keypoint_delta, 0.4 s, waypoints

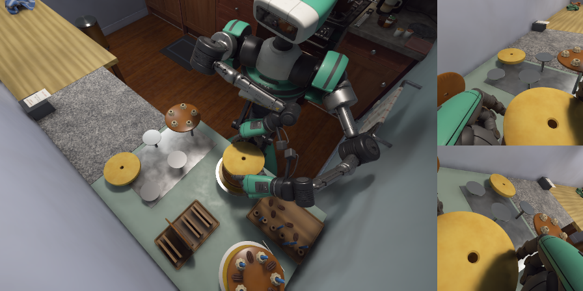R 115 671 386, -3 100 0, -99 -3 16, 56, tips 12 -1 124, 12 97 125, 6 43 73, -10 40 65, -21 40 58. L 113 672 264, -9 83 56, 99 1 13, 57, tips 12 2 125, 12 -97 125, 6 -43 72, -10 -41 64, -21 -39 58. Base. Camera 887, 1 87 50, 100 -1 0

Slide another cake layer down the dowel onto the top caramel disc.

R501505500496499500505500498t503500500i503497501m500500501r500500500l500500500 L501505503497500500506501503t503499500i503502501m500500500r500500500l500500500 B500500500
